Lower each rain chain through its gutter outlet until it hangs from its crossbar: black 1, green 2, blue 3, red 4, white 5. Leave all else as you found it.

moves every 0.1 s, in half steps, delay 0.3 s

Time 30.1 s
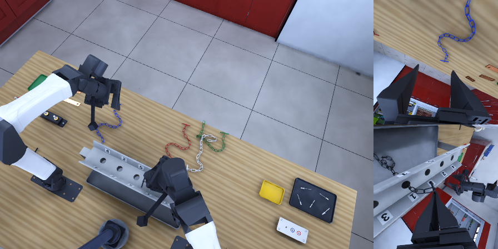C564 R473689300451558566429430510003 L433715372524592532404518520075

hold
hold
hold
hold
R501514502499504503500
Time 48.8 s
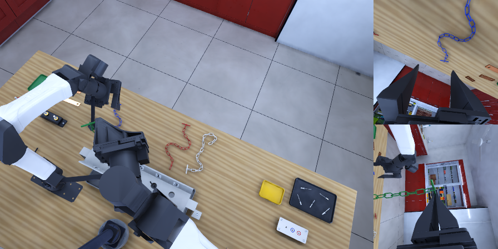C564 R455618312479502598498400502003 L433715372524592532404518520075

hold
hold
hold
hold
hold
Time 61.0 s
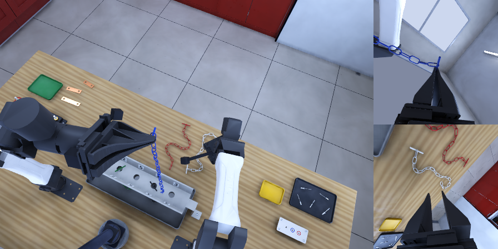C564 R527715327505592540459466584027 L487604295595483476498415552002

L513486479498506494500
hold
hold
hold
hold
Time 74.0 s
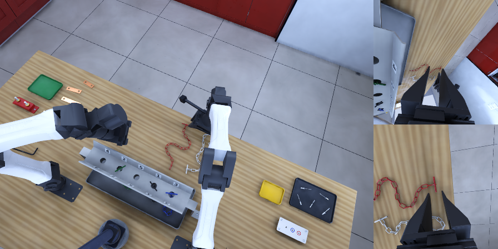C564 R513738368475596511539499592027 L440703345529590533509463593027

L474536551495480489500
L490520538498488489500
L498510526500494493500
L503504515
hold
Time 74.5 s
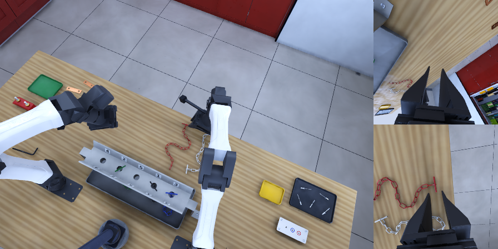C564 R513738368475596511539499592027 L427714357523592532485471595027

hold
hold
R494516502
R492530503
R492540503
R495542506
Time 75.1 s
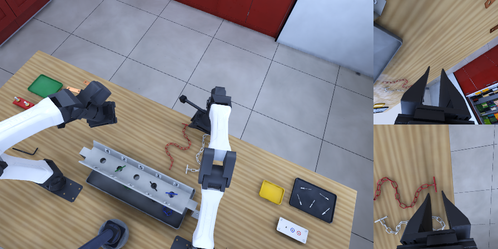C564 R513738368475596511539499592027 L426715359524592532482472594027

R497534509
R498526511504502502488
R500518510
hold
R498510504500500500485
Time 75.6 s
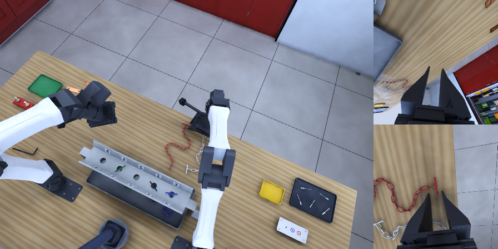C564 R512743367475596509539501592027 L426715359524592532482472594027

hold
R497510495
hold
R498510494497500499500
hold
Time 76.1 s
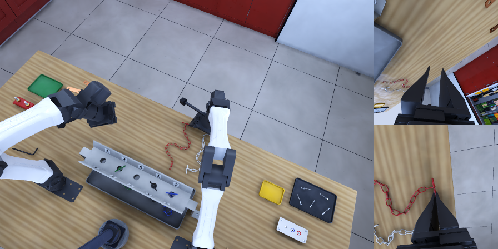C564 R512744369474596512539499592003 L426715359524592532482472594027

hold
R497502492499500498500
R496488491501498497500
R494462487504498495500
R492428484507496493500
R489388481515494487500
R488360475523494484500
R484342462531492479500
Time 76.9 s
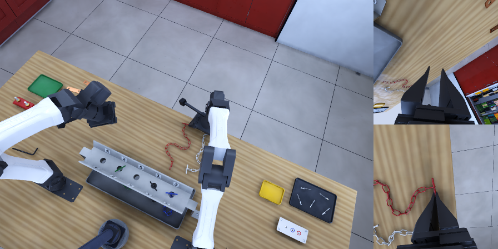C564 R512743368474596513539498592003 L426715359524592532482472594027

R481332455542490476500
R478330450553488471500
R475330452563486469500
R469330451574486467500
R464328454581484466500
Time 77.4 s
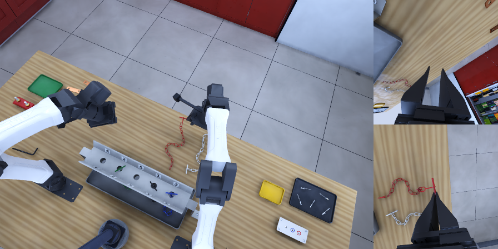C564 R508718363481595527535481592003 L426715359524592532482472594027

R461324457586484466500
R457318462586484466500
R451310463582484468500
R445306462579484470500
R439308460573484472500
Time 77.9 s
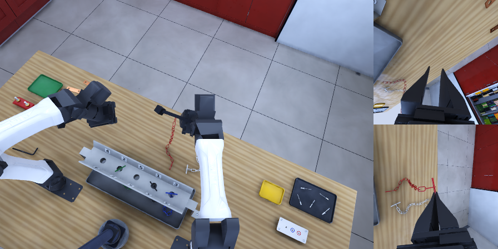C564 R499684348491576564518438576003 L426715359524592532482472594027

R433314459567484474500
R433314459565484478500
R431316460563484479500
R427320457561484480500
R420324458561484483500
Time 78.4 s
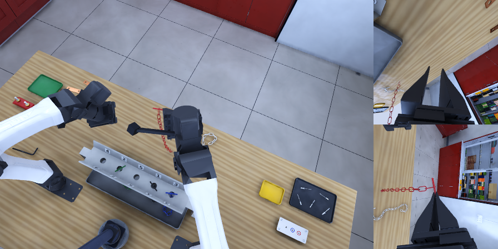C564 R487654340490546588500411546003 L426715359524592532482472594027

R417338457558482485500
R414356459553482486500
R411378459547482487500
R406396458543482488500
R409420458534484489500
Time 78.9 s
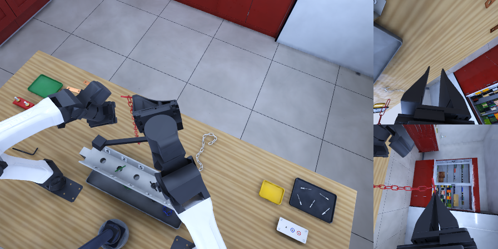C564 R469619330477511597487401508003 L426715359524592532482472594027

R414442462526486492500
R424462467519488492500
R432478474514488495500
R444486478508490497500
R452490479507490500500
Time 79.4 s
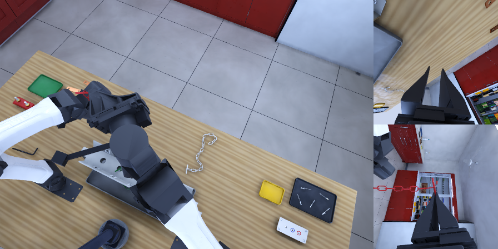C564 R450604321463493593481403486003 L426715359524592532482472594027

R464488483506492501500
R473490489504494502500
R484490494
hold
hold
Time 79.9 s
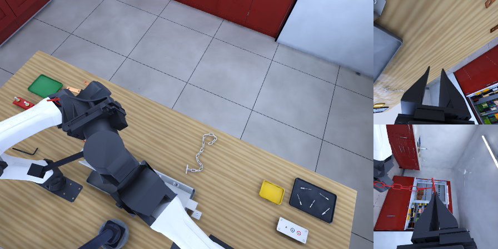C564 R440604316455492589480404481003 L426715359524592532482472594027

R500490500
hold
hold
hold
hold
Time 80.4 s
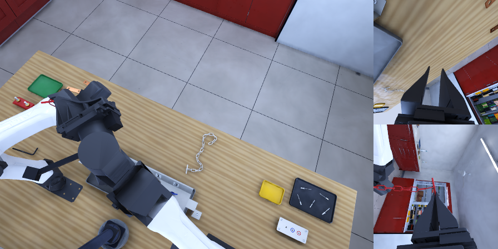C564 R438604316454491589481404481003 L426715359524592532482472594027

hold
hold
hold
hold
hold
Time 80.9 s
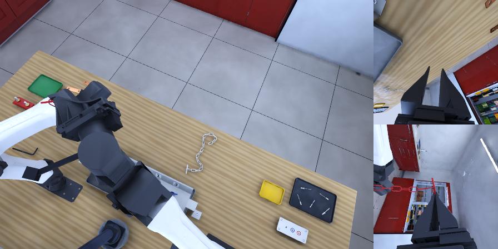C564 R438603316454491588481404481003 L426715359524592532482472594027

hold
hold
hold
hold
hold
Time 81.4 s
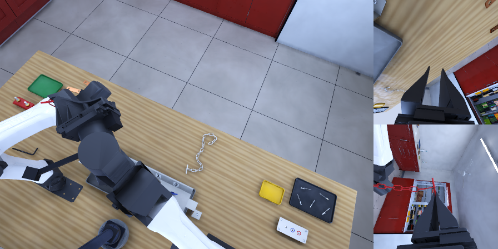C564 R438603315454491588481404481003 L426715359524592532482472594027

hold
hold
hold
hold
hold
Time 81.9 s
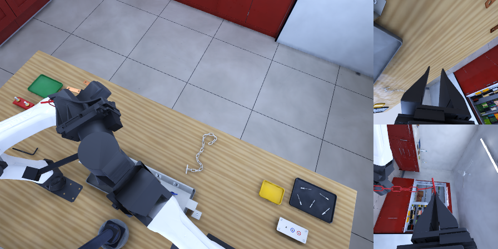C564 R438603315454491588481404481003 L426715359524592532482472594027

hold
hold
hold
hold
hold
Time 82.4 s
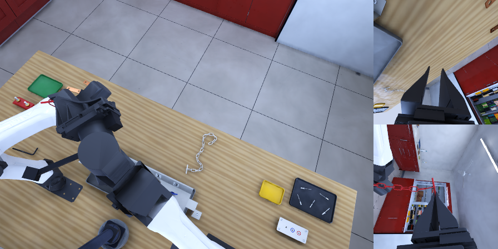C564 R438603315454491588481404481003 L426715359524592532482472594027

hold
hold
hold
hold
hold
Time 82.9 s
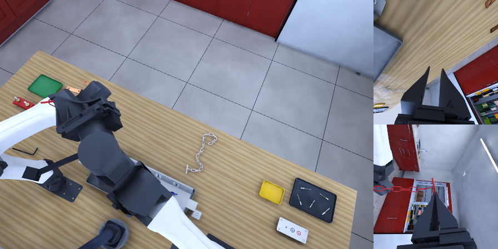C564 R438603315454491588481404481003 L426715359524592532482472594027

hold
hold
hold
hold
hold
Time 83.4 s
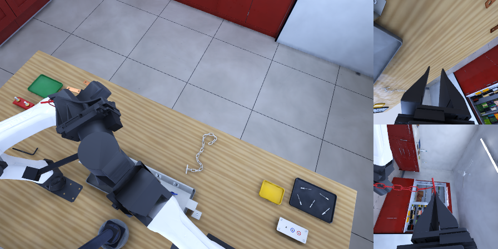C564 R438603315454491588481404481003 L426715359524592532482472594027

hold
hold
hold
hold
hold
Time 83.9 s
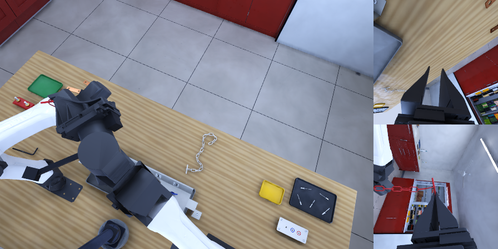C564 R438603315454491588481404481003 L426715359524592532482472594027

hold
hold
hold
hold
hold
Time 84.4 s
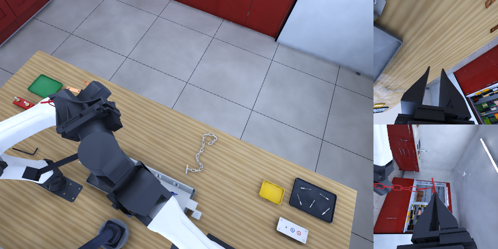C564 R438603315454491588481404481003 L426715359524592532482472594027

hold
hold
hold
hold
hold
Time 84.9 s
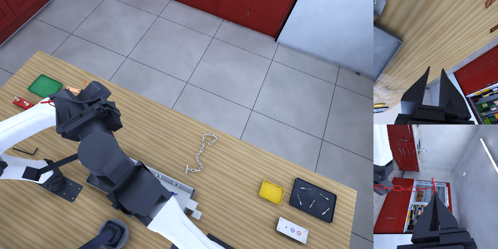C564 R438603315454491588481404481003 L426715359524592532482472594027

hold
hold
hold
hold
hold
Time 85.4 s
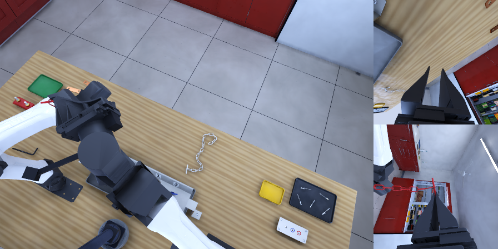C564 R438603315454491588481404481003 L426715359524592532482472594027

hold
hold
hold
hold
R506500501
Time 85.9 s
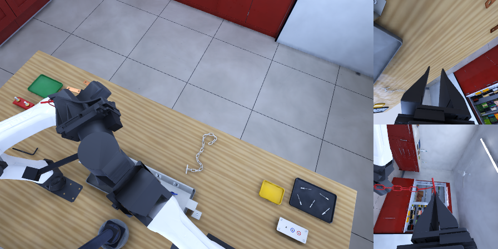C564 R438603315454491588481404481003 L426715359524592532482472594027

R508510502
R510518500
R511516498505502504500
R509512496
R509512496506502505500
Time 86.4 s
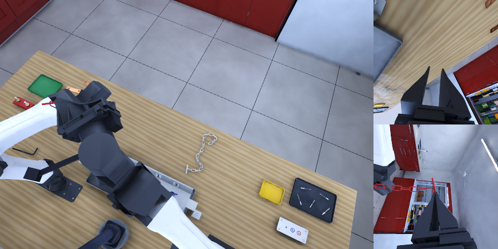C564 R438606316454492589480404481003 L426715359524592532482472594027

R508510497
R508508497
R506502498
hold
hold
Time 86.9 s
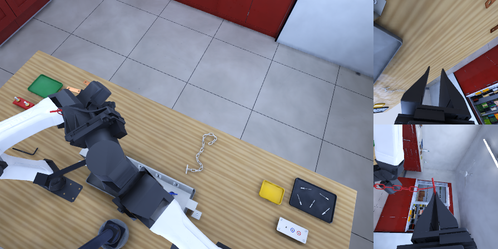C564 R439612315455493589479404482003 L426715359524592532482472594027

hold
hold
hold
hold
hold
